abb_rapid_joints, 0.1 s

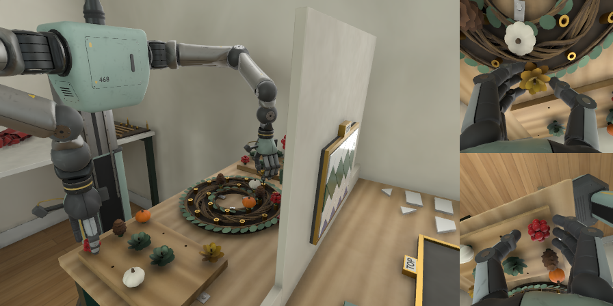R joints 92 64 -123 125 -63 -16 -14, 365 -311 39, 0 0 -100, -94 33 0, 54, tips 0 -36 145, 23 35 147, 0 36 147, -23 35 147. L joints 91 38 -115 83 -65 4 106, 576 273 51, 0 -1 -100, -87 49 0, 49, tips 0 31 144, 23 -28 146, 0 -36 147, -23 -26 145. Torso joints 816. Base. Camera 946 -581 470, -49 80 -34, 85 53 0
T_ROB_R: MoveAbsJ [92.1,64.1,-122.6,125.1,-63.5,-16.2,-13.6], vmax, fine, tool0;
T_ROB_R: g_MoveTo 53.9;
T_ROB_R: Set_thumb [0.0,-36.0,145.1];
T_ROB_R: Set_index [23.0,34.7,146.6];
T_ROB_R: Set_middle [0.0,35.6,146.8];
T_ROB_R: Set_ring [-23.0,35.0,146.6];
T_ROB_L: MoveAbsJ [90.9,37.9,-115.4,82.9,-65.1,3.9,106.3], vmax, fine, tool0;
T_ROB_L: g_MoveTo 48.6;
T_ROB_L: Set_thumb [0.0,30.6,143.7];
T_ROB_L: Set_index [23.0,-28.3,145.8];
T_ROB_L: Set_middle [0.0,-35.7,146.9];
T_ROB_L: Set_ring [-23.0,-25.6,145.5];
Set_torso [816.4];
Set_base [0.0,0.0,0.0];

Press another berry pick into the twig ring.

T_ROB_R: MoveAbsJ [90.7,64.1,-122.0,124.5,-63.0,-16.9,-14.2], vmax, fine, tool0;
T_ROB_R: g_MoveTo 54.1;
T_ROB_R: Set_thumb [0.0,-36.4,145.6];
T_ROB_R: Set_index [23.0,35.1,146.9];
T_ROB_R: Set_middle [0.0,35.8,146.7];
T_ROB_R: Set_ring [-23.0,34.4,147.0];
T_ROB_L: MoveAbsJ [90.1,37.7,-115.6,82.5,-64.2,3.5,106.1], vmax, fine, tool0;
T_ROB_L: g_MoveTo 34.1;
T_ROB_L: Set_thumb [0.0,2.1,134.0];
T_ROB_L: Set_index [23.0,-12.2,141.9];
T_ROB_L: Set_middle [0.0,-11.0,140.9];
T_ROB_L: Set_ring [-23.0,-13.6,142.5];
Set_torso [817.8];
Set_base [0.0,0.1,0.0];
